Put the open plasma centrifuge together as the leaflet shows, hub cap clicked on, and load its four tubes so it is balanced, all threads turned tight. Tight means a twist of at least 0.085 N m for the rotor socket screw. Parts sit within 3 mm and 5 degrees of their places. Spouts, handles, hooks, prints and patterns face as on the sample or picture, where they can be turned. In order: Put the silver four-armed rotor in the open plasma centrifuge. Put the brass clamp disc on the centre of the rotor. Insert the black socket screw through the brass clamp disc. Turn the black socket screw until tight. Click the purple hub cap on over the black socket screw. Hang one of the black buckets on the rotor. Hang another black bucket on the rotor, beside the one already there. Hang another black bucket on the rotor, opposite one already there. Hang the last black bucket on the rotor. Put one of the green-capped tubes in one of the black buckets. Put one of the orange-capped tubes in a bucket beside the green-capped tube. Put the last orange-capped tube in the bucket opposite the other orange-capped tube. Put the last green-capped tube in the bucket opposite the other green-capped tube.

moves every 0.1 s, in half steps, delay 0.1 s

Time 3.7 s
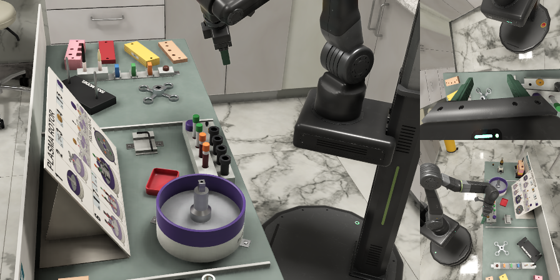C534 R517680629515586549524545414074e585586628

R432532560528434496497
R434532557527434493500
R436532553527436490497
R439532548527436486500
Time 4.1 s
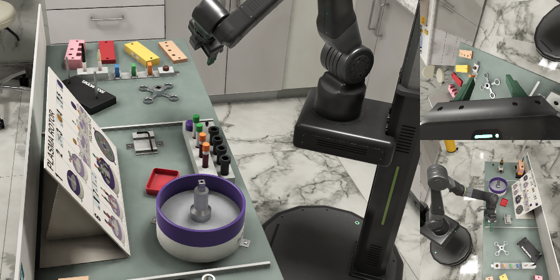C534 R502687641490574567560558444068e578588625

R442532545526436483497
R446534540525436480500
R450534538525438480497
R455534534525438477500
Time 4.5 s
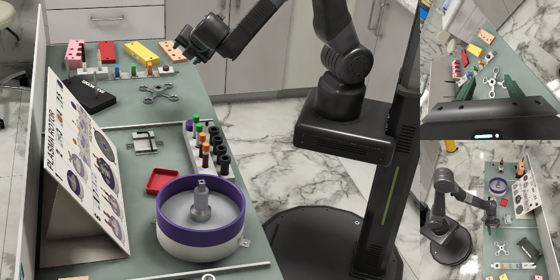C534 R490694650468563570583555489062e570591625

R457536530523438476497
R462538526524438475500
R465538524523440472497
R471536518522442474500
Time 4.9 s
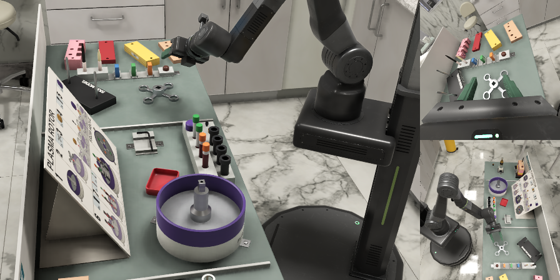C534 R480701656449559562586537536056e563594630

R476536514520446474500
R482534510519452476500
R486530508517458480497
R490524506513464482500
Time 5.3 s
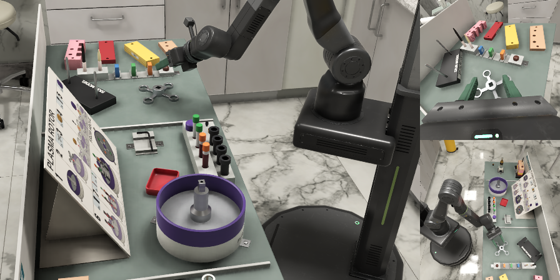C534 R475709658439561550571514569053e558596638

R490522506510468483500
R490524506507476488500
R492528507507482492500
R493528505
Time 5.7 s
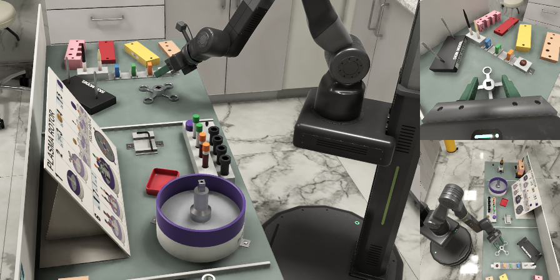C534 R472714660436564542555502583053e555597643

R495522504
R497512501
hold
R502498501
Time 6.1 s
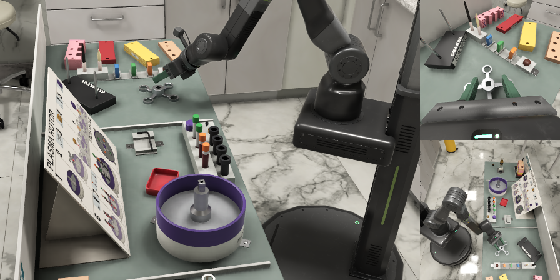C534 R471719660435565541553500585053e550600645

hold
hold
hold
R504496500
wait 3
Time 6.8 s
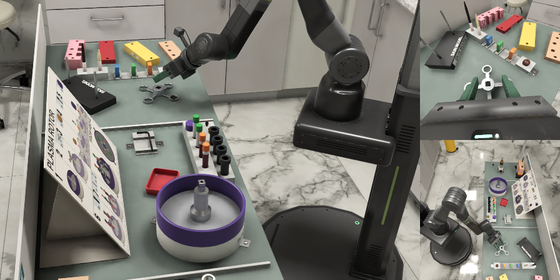C534 R471718660435565541553500585053e551600645

R498512499
R493528496
R489536496501498498500
R489536498
R492532502
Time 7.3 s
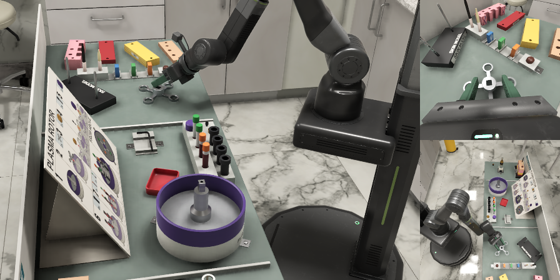C534 R470723660436565541553500585053e546603645

R495526504
R498514503
hold
hold
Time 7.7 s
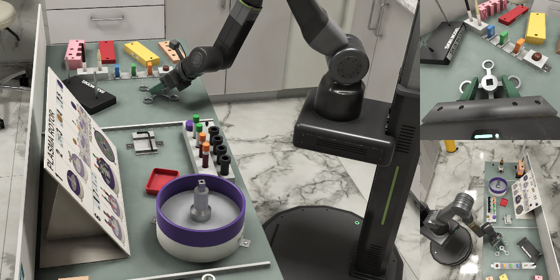C534 R468729660436565541553499585053e541607646

R503500499497500501472
hold
R502498501500500500500
hold
